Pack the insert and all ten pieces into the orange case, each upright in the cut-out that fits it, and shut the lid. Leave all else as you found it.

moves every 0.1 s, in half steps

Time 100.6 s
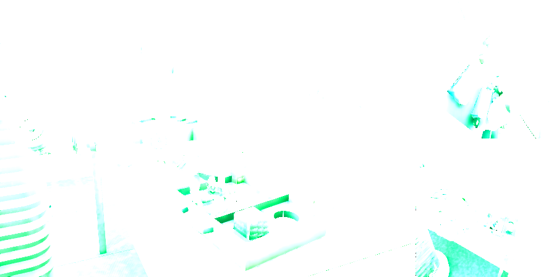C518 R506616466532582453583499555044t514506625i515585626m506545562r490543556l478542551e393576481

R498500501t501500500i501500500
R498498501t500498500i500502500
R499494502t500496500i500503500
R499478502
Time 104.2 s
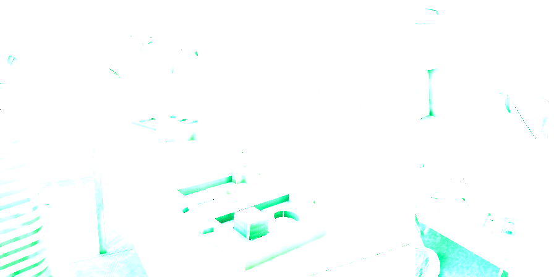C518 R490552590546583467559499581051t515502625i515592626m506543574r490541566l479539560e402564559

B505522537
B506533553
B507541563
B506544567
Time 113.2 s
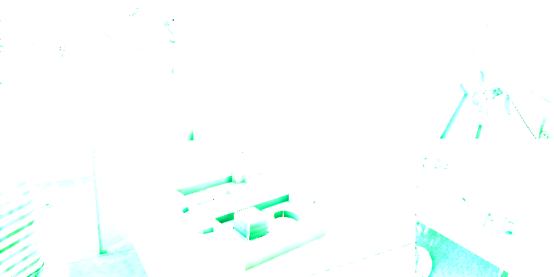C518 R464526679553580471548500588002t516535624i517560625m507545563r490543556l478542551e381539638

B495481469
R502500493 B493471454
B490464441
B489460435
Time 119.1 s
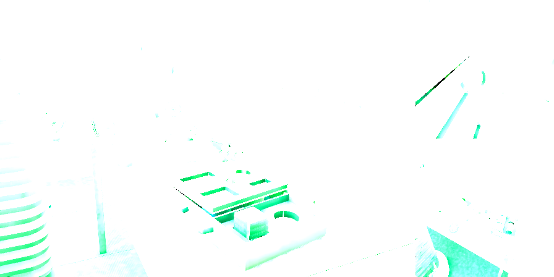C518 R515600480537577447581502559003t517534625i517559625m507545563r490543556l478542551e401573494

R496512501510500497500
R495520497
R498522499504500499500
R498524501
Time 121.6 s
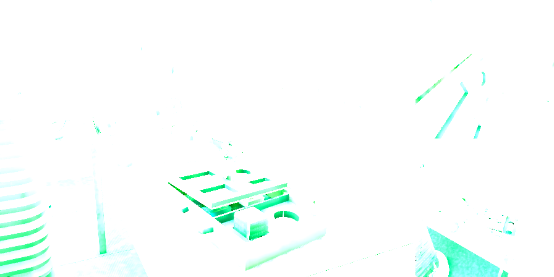C518 R515599480535576445581505559002t517535624i516559625m507545563r490543556l478542551e402573495

R499508511
R500506508506500498500
R498514501510500499500
R497520497
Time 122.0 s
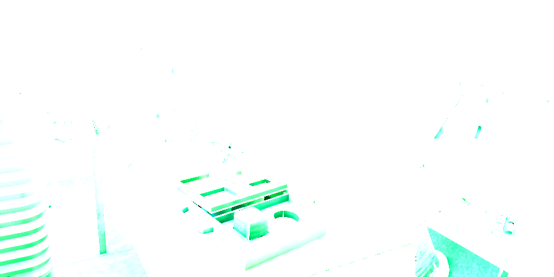C518 R515601480535578449581502559003t517534625i516559625m507545563r490543556l478542551e402573495

R498522499
R498524501
R498524501
R498522501
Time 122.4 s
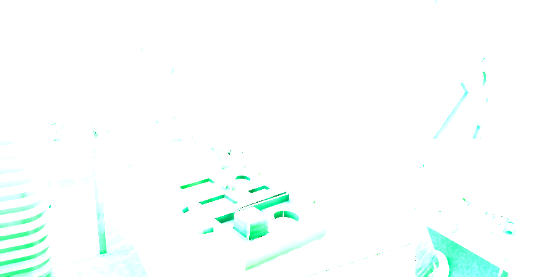C518 R515606480535578449581502559003t517534625i516559625m507545563r490543556l478542551e401574495

R499508502
hold
hold
R499506502497500503500
R501512504495500505500
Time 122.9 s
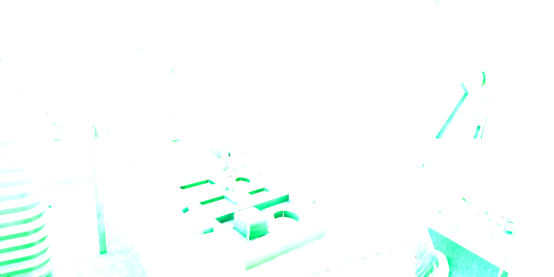C518 R515606480535578448581503559003t517534625i516559625m507545563r490543556l478542551e401574496

R501512504495500505500
R499512504497500505500
hold
hold
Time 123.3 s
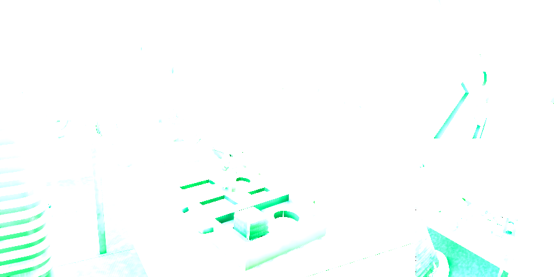C518 R515606480533578446581506559003t517534625i516558625m507545563r490543556l478542551e403572497

R499506502500500500500t501521492i503480491
R496500501t500507498i501493498
R498496501t500499500i500501500
R498494501t500497500i500503500
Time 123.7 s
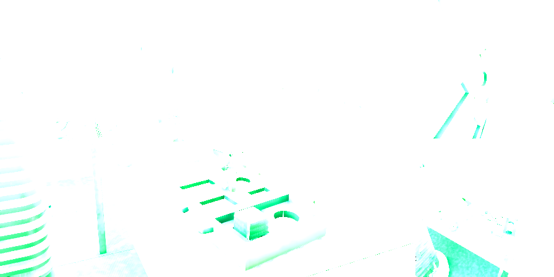C518 R515606480533578446581506559005t516532625i516560626m507545563r490543556l478542551e402573497

R499478502t500495500i500505500
R497460503499502498500t499484499i500517499m500499505r500498503l501498502
R492434509501510498500t499474499i500527500m500499504r500497504l501497504
R487416514502520499500t499475499i499525500m500499509r500499505l500499504
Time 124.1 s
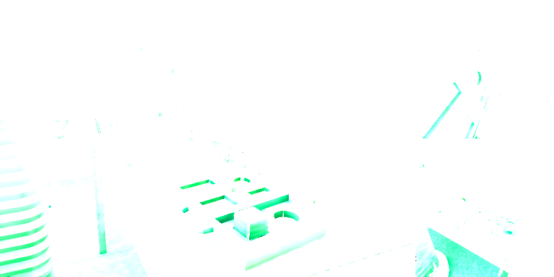C518 R515599481532578446582506557027t516518625i516576625m507544566r490541559l479540553e403572496

R483400519502526499500r500499503l500499503
R480398524502530499500t500494500m499500506r500500502
R477400527502530499500r500500502l500500502
R477404529502530499500r500500502l500500502
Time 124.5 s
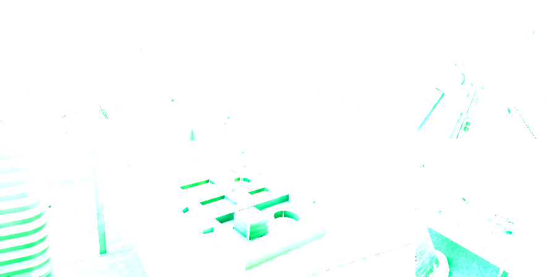C518 R511578485522579442592504540050t515502624i515591625m506543574r490541562l478539556e406569501

R477412527502526499500r500500502
R478422525502524499500r500500502l501500502
R482440518502518499500r500500502
R487458514500512500500r500500502
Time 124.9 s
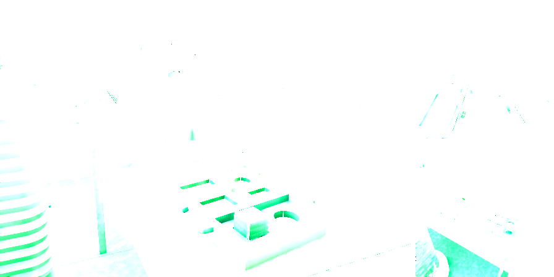C518 R507563490512579441597503524050t515502624i515591625m506543574r490541565l479539558e411564509

R492478509500506500500l500500501
hold
hold
hold
hold
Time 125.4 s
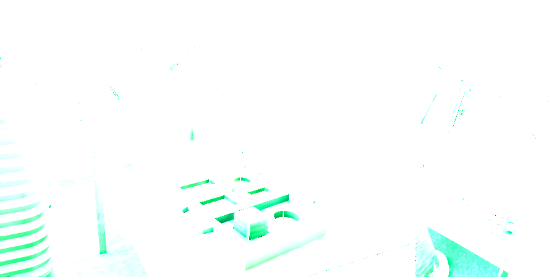C518 R506560491511580440598503522050t515502624i515591625m506543574r490541566l479539559e412563510

B500500501
R498500501 B499502509
B496506525
B493510543
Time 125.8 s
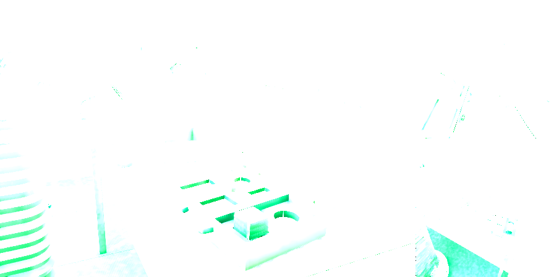C518 R508560500513580441596503526050t515502624i515591625m506543574r490541566l479539559e412562514

B491513556
B490515564
B489516568
B489515566
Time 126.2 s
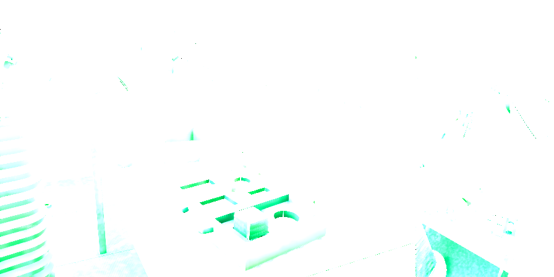C518 R508560540524579444590503544050t515502624i515591625m506543574r490541566l479539559e412562535

B491513558
B493511547
B495507531
B498504514
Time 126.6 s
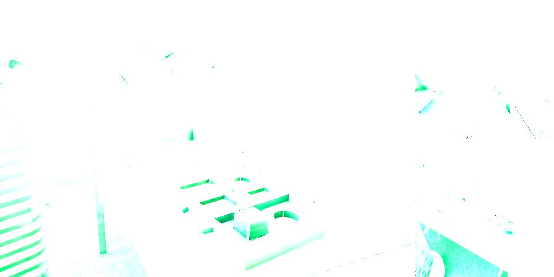C518 R504559564531580448584503554050t515502624i515591625m506543574r490541566l479539559e409563551

B500504512
B499507525
B497511543
B496515556
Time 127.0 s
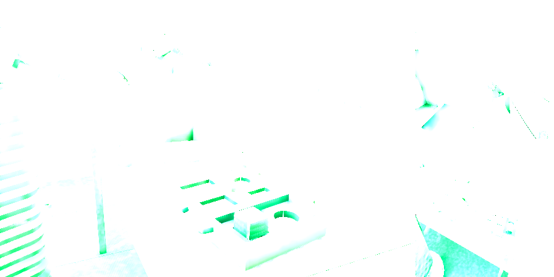C518 R500560584535580451579503561050t515502624i515591625m506543574r490541566l479539559e407563560

B495518566
B494519569
B495518566
B496515557
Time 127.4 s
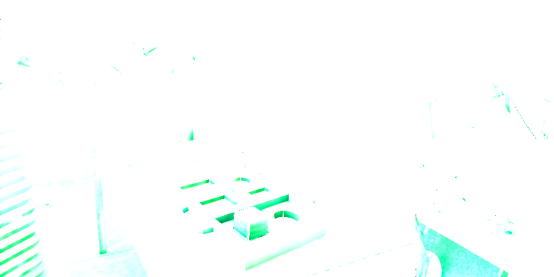C518 R486560621543579457567503574050t515502624i515591625m506543574r490541566l479539559e398562583

B497511545
B498507528
hold
hold
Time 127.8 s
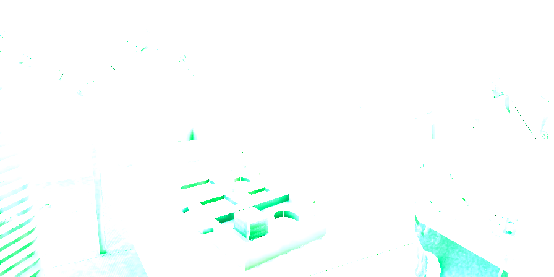C518 R477560639547579461560503580050t515502624i515591625m506543574r490541566l479539559e393562593

hold
hold
hold
hold
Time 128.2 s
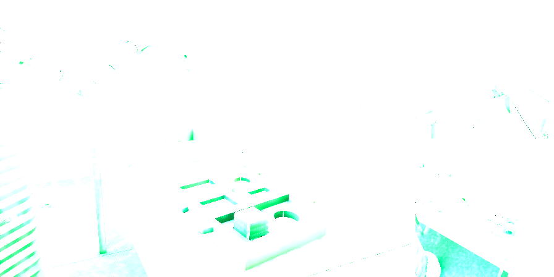C518 R478560639547579461560503580050t515502624i515591625m506543574r490541566l479539559e393562593

hold
R488530501500508500500
R478560502502516499500
R470592504502524499500
R466604505504528499500
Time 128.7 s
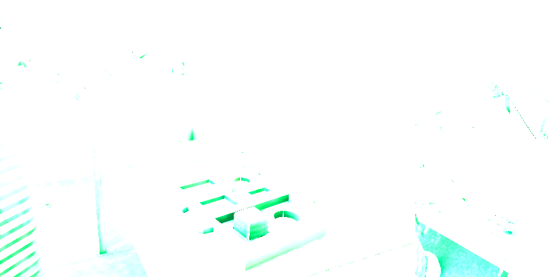C518 R474570639543580458568502574050t515502624i515591625m506543574r490541566l479539559e389568592

R464614506502530499500
R462616505502530499500
R466606505502528499500
R468598505504526499500
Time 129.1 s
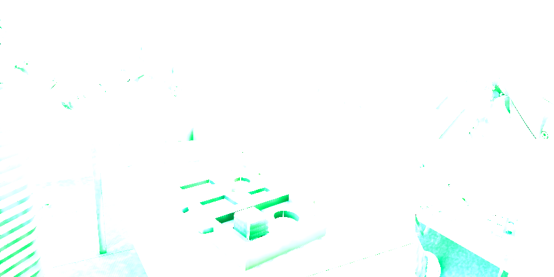C518 R467593640534581451581501558050t515502624i515591625m506543574r490541566l479539559e381576593

R476574503504520499500
R482552501502514499500
R488530501
hold
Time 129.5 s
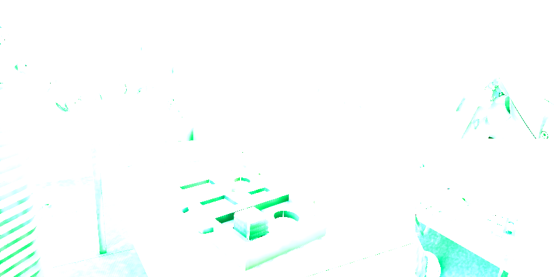C518 R464605641528581449587500549050t515502624i515591625m506543574r490541566l479539559e377578594

R498502499
hold
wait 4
R500498500
hold
